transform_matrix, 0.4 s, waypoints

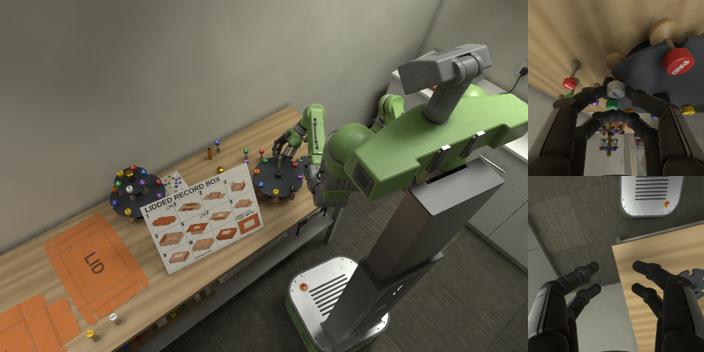R 372 -265 148, 0 0 -100, 0 100 0, 46, tips 18 -31 146, 18 31 147, -18 31 147, -18 -31 147. L 530 134 120, 4 59 -81, -100 7 0, 16, tips 19 16 146, 18 -16 146, -18 -5 142, -18 5 142. Base. Camera -367 696 1324, 54 -30 -79, -44 -90 4
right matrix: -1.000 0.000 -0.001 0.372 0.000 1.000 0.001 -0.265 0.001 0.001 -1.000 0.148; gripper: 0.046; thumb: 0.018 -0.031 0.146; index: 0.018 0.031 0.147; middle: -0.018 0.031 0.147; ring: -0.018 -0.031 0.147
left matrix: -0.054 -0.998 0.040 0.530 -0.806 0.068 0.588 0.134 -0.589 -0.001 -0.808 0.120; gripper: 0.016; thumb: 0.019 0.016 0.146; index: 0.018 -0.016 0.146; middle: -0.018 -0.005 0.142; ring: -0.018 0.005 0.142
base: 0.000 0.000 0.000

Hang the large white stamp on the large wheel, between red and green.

right matrix: -1.000 0.000 -0.002 0.373 0.000 1.000 0.001 -0.266 0.002 0.001 -1.000 0.147
left matrix: -0.054 -0.998 0.038 0.529 -0.805 0.066 0.590 0.135 -0.591 0.002 -0.807 0.115; gripper: 0.002; thumb: 0.018 -0.014 0.130; index: 0.017 0.025 0.121; middle: -0.018 0.023 0.123; ring: -0.018 -0.023 0.123
